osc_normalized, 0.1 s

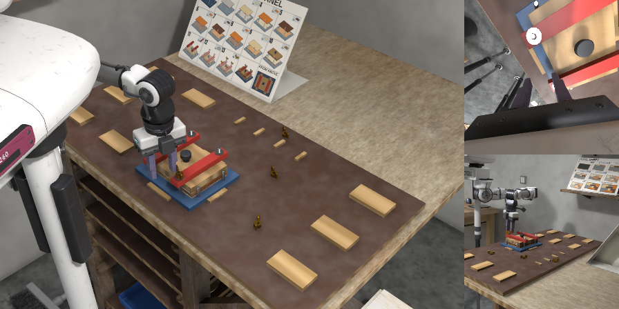R 495 -131 975, -2 0 -100, 79 -61 -2, 40. Base. Camera -378 -644 1837, 72 28 -63, 36 -93 0

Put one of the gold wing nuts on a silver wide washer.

[0.010, -0.059, 0.000, -0.002, 0.002, 0.029, 0.26, 0.000, 0.000, 0.000]
